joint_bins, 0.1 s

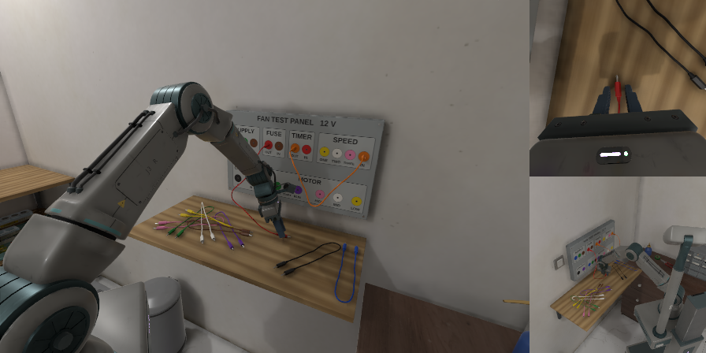R joints -44 49 -9 85 -21 40 87, 600 318 25, 32 -19 -93, -55 -84 -2, 26. Torso joints 555. Base. Camera 212 -313 487, 42 84 -34, 90 -44 2

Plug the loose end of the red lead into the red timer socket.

128 128 128 128 128 127 129 60 128 128 128 128
